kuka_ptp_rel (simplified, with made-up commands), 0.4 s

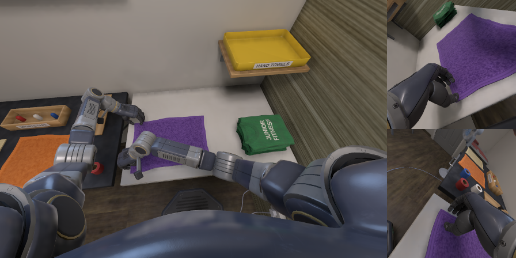R joints -33 33 -39 65 36 -57 -26, 305 261 849, 0 2 -100, 0 100 2, 30, tips 15 25 125, 21 69 126, 4 69 125, -12 69 121, -28 72 110. L joints 31 52 -39 33 68 -88 -105, 552 269 847, 0 -2 -100, -1 100 -2, 29, tips 15 -25 124, 21 -69 125, 4 -69 125, -13 -69 121, -27 -71 109. Torso joints 666. Base. Head -6 60. Camera 100 -5 1511, 49 -5 -87, -11 -99 0

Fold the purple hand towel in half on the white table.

R: PTP_REL {A1 -0.20, A2 -0.22, A3 0.00, A4 -1.07, A5 0.19, A6 1.09, A7 -0.59}
L: PTP_REL {A1 -0.41, A2 -0.12, A3 0.24, A4 -1.40, A5 -0.12, A6 0.74, A7 -1.09}
L: GRIP(29.0)
